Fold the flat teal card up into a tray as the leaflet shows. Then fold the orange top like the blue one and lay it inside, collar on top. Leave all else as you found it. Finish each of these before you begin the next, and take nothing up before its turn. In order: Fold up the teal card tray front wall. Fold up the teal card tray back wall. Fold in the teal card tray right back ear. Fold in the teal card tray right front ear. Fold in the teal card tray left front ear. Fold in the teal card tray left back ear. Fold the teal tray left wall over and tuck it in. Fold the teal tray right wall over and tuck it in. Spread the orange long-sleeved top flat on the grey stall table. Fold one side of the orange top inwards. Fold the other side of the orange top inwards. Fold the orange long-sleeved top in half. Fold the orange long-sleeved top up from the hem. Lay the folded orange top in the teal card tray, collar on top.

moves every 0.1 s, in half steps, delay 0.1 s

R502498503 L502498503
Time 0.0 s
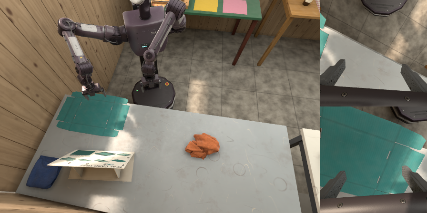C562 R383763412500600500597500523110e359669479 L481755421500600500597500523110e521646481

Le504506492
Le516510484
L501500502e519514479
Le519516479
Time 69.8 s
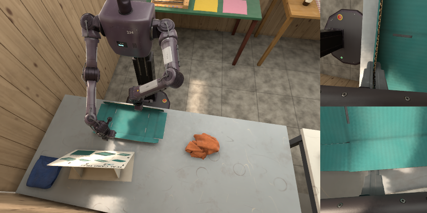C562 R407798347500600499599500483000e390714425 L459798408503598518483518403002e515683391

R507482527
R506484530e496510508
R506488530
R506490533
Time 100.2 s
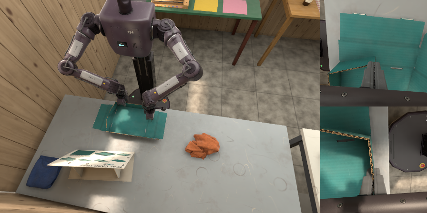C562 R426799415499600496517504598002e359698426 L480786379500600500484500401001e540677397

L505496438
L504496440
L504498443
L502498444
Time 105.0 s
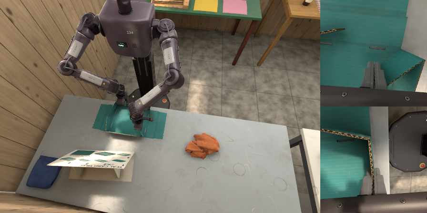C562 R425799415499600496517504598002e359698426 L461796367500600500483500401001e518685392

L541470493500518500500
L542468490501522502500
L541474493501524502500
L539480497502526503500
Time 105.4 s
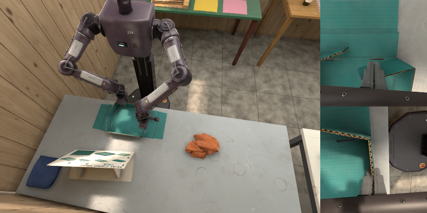C562 R425799415499600496517504598002e359698426 L471790365500600500471500404001e527680393

L538484502505528507500
L537486508506530508500
L538486512507530507500e530480511
L539488517507530507500e527480510
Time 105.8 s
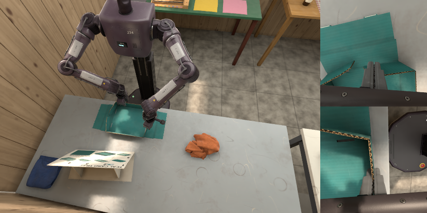C562 R425799415499600497517504598002e359698426 L479786365495600503451501413001e536676395

L536490519507532510500
R500496503 L536492523507532510500
R500490503497500500500 L537492525507532510500
R500486503 L535494525506532508500
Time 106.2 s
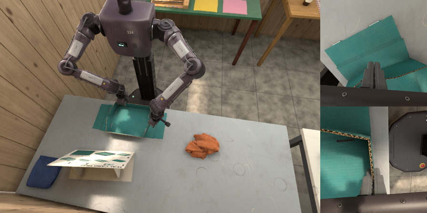C562 R426798415499600496517504598002e359698426 L488784369490599511432501427001e543672399

R500486500497500500500 L532496524503532510500
R500486500496500501500 L532498521498530514500
R498484501494498499500 L532500521492528516500
R500482503494498499500 L531502522488526518500e551506540
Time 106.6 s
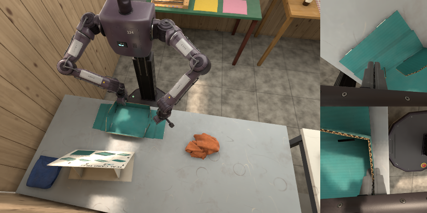C562 R426795415499600494517506598002e358697426 L496783374485598515416495446001e551670403

R501482502494500499500 L529504524487526519500e551512545
R498484501496500501500 L530506525487526519500e547512545
R498484501496500501500 L530506525487526519500e542512546
R498484501494500499500 L527508525488526518500e536512543
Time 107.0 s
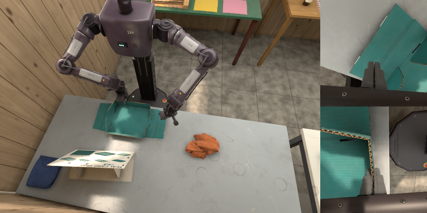C562 R426792414499599490516510598002e357696426 L503784378474596510409478466001e563671414

R498484501494500499500 L526510526488526518500
R498484501496500501500 L521510527488524518500
R500484503496500501500 L519512523490524517500
R500486503496500501500 L516512523490524517500
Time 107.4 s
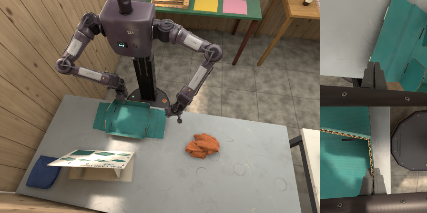C562 R426788414498599486517514598002e357695426 L509787384462592508408463487001e570673424

R498486501496500501500 L513514522490522517500e511512522
R498490501 L511514522490520517500
L507514520489520515500
L504520517492516516500
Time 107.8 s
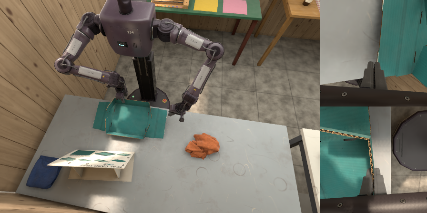C562 R426786414497599483516517597002e357693425 L512790388451587508413451506001e573675429

L502528516499508516500
R498498501 L498536514503502518500
L496546512503500518500
R500498503 L498538511502500513500
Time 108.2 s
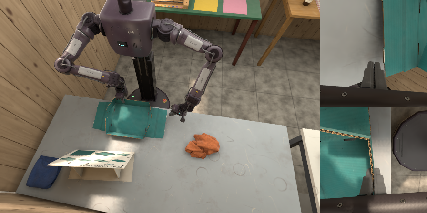C562 R426786414497599483516517597002e357693425 L513797391441580510421441514001e572678427

L499516506
L500502503
hold
hold
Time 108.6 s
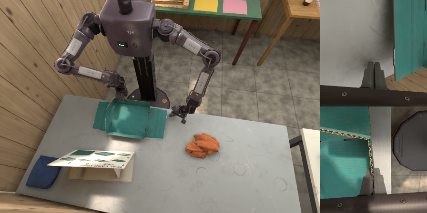C562 R426786414497599483516517597002e357693425 L513802392437577511425436513001e570682425

hold
hold
L496498501
hold
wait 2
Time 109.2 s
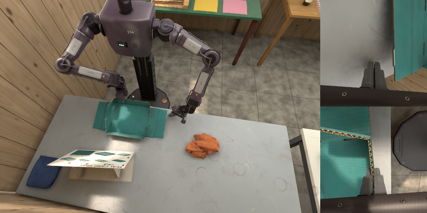C562 R426786414497599483516517597002e357693425 L512802392437577511424436513001e570682425

L491498504
L483498507
L479498508
L477498506
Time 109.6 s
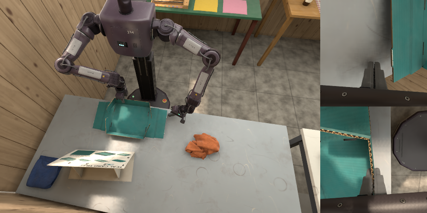C562 R426786414497599483516517597002e357693425 L511802393437577511424436513001e569682425

L477498506
L482498506
R500506503 L489498505
R498514504497500500500
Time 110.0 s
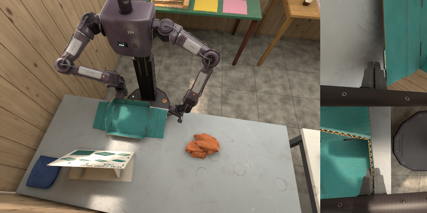C562 R426786414497599483516517597002e357693425 L506802394437577511424436513001e569683425

R499518506
R499518506
R501520504
R500520503497500500500e506504498
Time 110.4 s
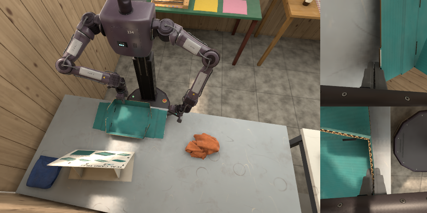C562 R426789415497598482516518597002e357695426 L506802394437577511424436513001e569683425

R498520504
R499520506498500501500
R499522506
R499520506
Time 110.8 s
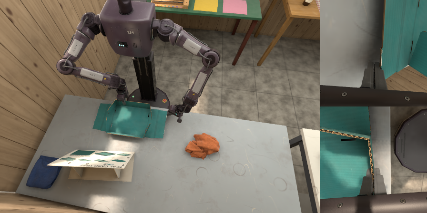C562 R426794415498598481516520597002e358697426 L506802394437577511424436513001e569683425

R498518504498500501500 L497488502499500496500
R498516504 L492476503497500490500
L490472503496500488500
R498502504 L488472504498500487500
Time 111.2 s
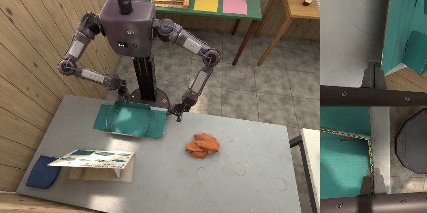C562 R426798416497598480517521596002e358699427 L505800394440579510422439513001e570681426

L488472504497500482500
L488472504496500481500
L485472503495500479500
L483472504497500478500e494482485
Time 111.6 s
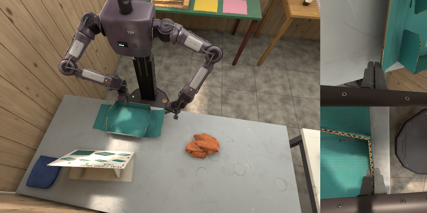C562 R426799416497598480517521596002e359699427 L503794395450586508415450515001e572678427

L481472504497500478500e489484478
L481470504495502476500e487490478
L477472506496500473500e482494471
L475474506496500473500
